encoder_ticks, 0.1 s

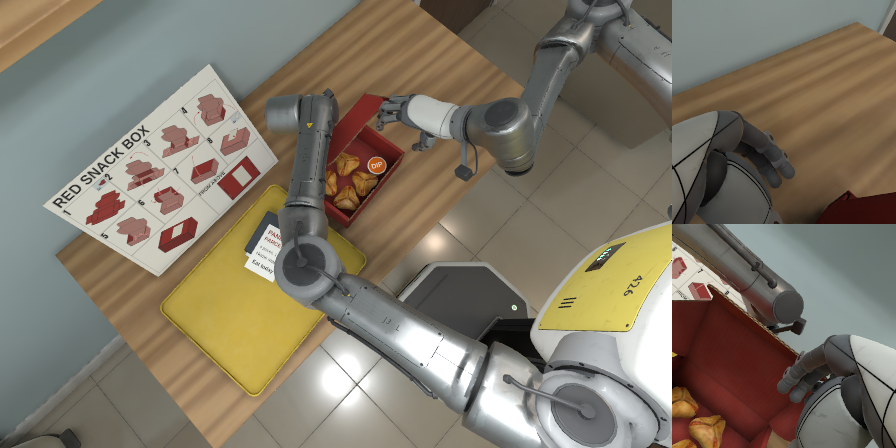R joints 66 42 -78 137 18 -94 93, 550 -19 218, 27 5 -96, 94 20 27, 70, tips 12 8 134, 25 94 135, 7 94 136, -11 94 131. L joints 69 29 -71 67 92 -52 37, 730 -1 63, -47 -38 -80, -87 35 34, 42, tips 14 -22 134, 26 -80 135, 7 -80 135, -11 -44 71. Torso joints 777. Base. Camera 375 346 939, 18 -18 -97, -71 -71 0
2804,2527,1160,3608,2254,973,3105,70,12,8,134,25,94,135,7,94,136,-11,94,131,2837,2374,1239,2805,3095,1459,2474,42,14,-22,134,26,-80,135,7,-80,135,-11,-44,71,777,0,0,2048

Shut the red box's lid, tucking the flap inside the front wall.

2805,2527,1161,3608,2255,973,3105,70,12,8,134,25,94,135,7,94,136,-11,94,131,2838,2373,1240,2804,3096,1457,2473,43,14,-20,134,26,-80,135,7,-80,135,-11,-44,71,777,0,0,2048
